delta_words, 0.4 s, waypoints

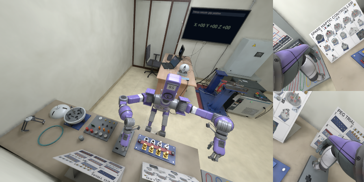R -36 884 346, 0 100 0, -31 0 -95, 35, tips 15 22 124, 24 72 125, 6 72 125, -10 40 66. L 568 757 266, 0 100 0, 31 0 95, 50, tips 15 -14 124, 24 -80 125, 6 -79 125, -10 -40 66. Base. Camera 1000, 3 63 78, 100 -6 0

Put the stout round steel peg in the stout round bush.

R left 30 down 1 near 5 tipaway 0 close 1t500500500i500500500m500500500r500500500 L right 0 open 1t500500500m500499500r500500500 B500500500
